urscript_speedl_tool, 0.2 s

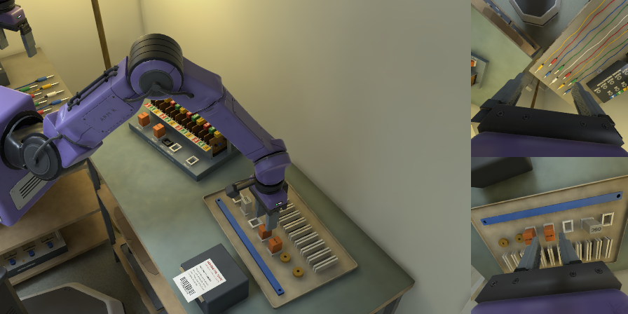R 77 939 760, 0 100 0, -48 0 88, 38. L -629 752 1237, 0 100 0, -92 0 40, 94. Base. Camera 1018, 0 69 72, 100 0 0

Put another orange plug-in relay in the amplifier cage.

speedl(in_tool([-0.001, 0.004, 0.060, 0.02, 0.01, 0.02]), a=5) # right
rq_move(153) # right
speedl(in_tool([0.000, 0.000, 0.000, 0.00, 0.00, 0.00]), a=5) # left
rq_move(0) # left
set_base([0.000, 0.000, 0.00])
